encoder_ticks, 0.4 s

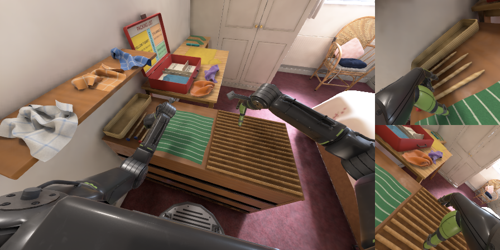R joints 72 37 -74 96 45 -76 58, 580 -147 868, 0 0 -100, 100 0 0, 96, tips 15 -12 123, 21 106 124, 4 106 125, -13 107 122, -28 104 102. L joints 30 6 -12 79 -31 -106 83, 524 312 726, 2 7 -100, -9 -99 -7, 50, tips 15 -2 127, 20 -95 127, 5 -39 86, -10 -40 67, -21 -39 60. Torso joints 352. Base. Head 12 50. Camera 98 16 1316, 63 13 -77, 21 -98 0
2871,2465,1211,3136,2564,1180,2709,96,15,-12,123,21,106,124,4,106,125,-13,107,122,-28,104,102,2386,2117,1907,2952,1692,837,2994,50,15,-2,127,20,-95,127,5,-39,86,-10,-40,67,-21,-39,60,352,0,0,2048,2184,2617

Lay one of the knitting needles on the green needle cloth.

2871,2464,1211,3136,2564,1180,2709,96,15,-12,123,21,106,124,4,106,125,-13,107,122,-28,104,102,2386,2117,1907,2952,1692,837,2994,72,15,13,123,15,-106,123,6,-44,75,-10,-40,67,-22,-39,59,352,0,0,2048,2182,2617
